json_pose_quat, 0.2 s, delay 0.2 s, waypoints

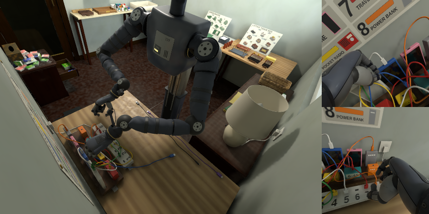R 480 -74 151, 38 31 -87, 81 -56 16, 15, tips 18 25 106, 17 68 108, 6 44 74, -10 40 66, -21 39 60. L 637 94 167, 32 -12 -94, -93 15 -34, 0, tips 15 -38 125, 16 -54 126, 6 -45 63, -10 -42 56, -22 -42 51. Base. Camera 708 497 856, -56 -42 -72, -69 71 12
{"right": {"position": [0.480, -0.074, 0.151], "rotation": [0.046, -0.847, -0.466, -0.253], "gripper": 0.015, "thumb": [0.018, 0.025, 0.106], "index": [0.017, 0.068, 0.108], "middle": [0.006, 0.044, 0.074], "ring": [-0.010, 0.040, 0.066], "little": [-0.021, 0.039, 0.060]}, "left": {"position": [0.637, 0.094, 0.167], "rotation": [0.085, -0.634, 0.753, -0.155], "gripper": 0.000, "thumb": [0.015, -0.038, 0.125], "index": [0.016, -0.054, 0.126], "middle": [0.006, -0.045, 0.063], "ring": [-0.010, -0.042, 0.056], "little": [-0.022, -0.042, 0.051]}, "base": [0.000, 0.000, 0.000]}

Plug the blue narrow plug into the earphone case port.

{"right": {"position": [0.481, -0.074, 0.151], "gripper": 0.016, "thumb": [0.017, 0.025, 0.106], "little": [-0.021, 0.039, 0.059]}, "left": {"position": [0.630, 0.101, 0.207], "thumb": [0.016, -0.053, 0.120], "index": [0.019, -0.040, 0.121], "middle": [0.006, -0.044, 0.064], "ring": [-0.010, -0.043, 0.056], "little": [-0.021, -0.041, 0.051]}, "base": [0.000, 0.000, -0.001]}
